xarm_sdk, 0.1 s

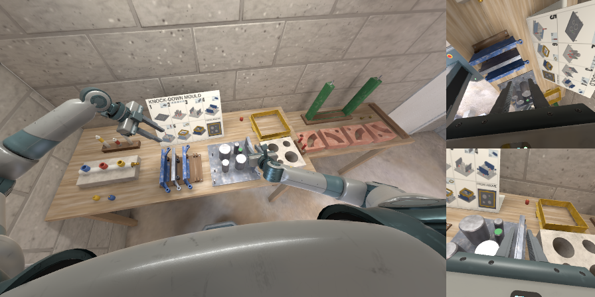R 546 -240 921, 82 2 -57, 2 -100 -1, 33. L 588 214 1071, 6 -47 -88, 97 -19 16, 42. Base. Head -9 57. Camera 124 -10 1618, 53 -8 -84, -15 -99 0
right.set_servo_cartesian([545.9, -239.9, 921.5, -179.4, -55.5, 0.8])
right.set_gripper_position(216)
left.set_servo_cartesian([588.3, 214.3, 1070.6, 169.5, 26.5, 74.0])
left.set_gripper_position(281)
base.move(0.0, 0.0, 0.0)
head.move(-8.7, 57.2)

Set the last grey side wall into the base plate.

right.set_servo_cartesian([540.7, -235.4, 966.6, -179.4, -55.4, 4.8])
left.set_servo_cartesian([583.6, 213.3, 1066.7, 176.2, 26.7, 84.6])
head.move(-8.6, 57.1)
